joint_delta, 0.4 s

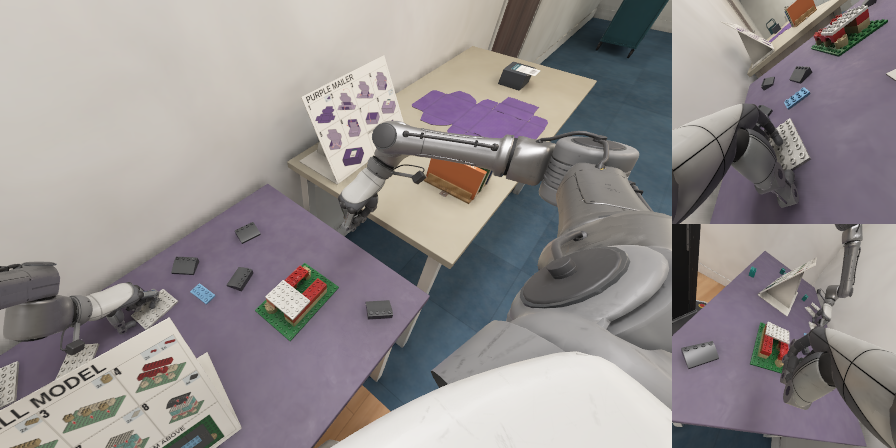R joints 31 68 -41 98 107 -66 -70, 540 -378 163, 0 0 -100, 0 100 0, 0, tips 25 66 94, 24 59 109, 6 44 69, -10 40 64. L joints 75 24 -138 40 -145 -37 -113, 689 176 9, 3 -9 -100, -38 92 -9, 26, tips 15 -21 122, 17 -79 123, 7 -47 80, -11 -43 72. Torso joints 823. Base. Camera 123 -44 778, 55 -35 -75, -54 -84 0

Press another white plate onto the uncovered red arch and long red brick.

R500499500499500500500500t499500510i499492466m500500500r500500500 L494497502492499499500499t500498501i500501501m500500500r500500499 B500500500
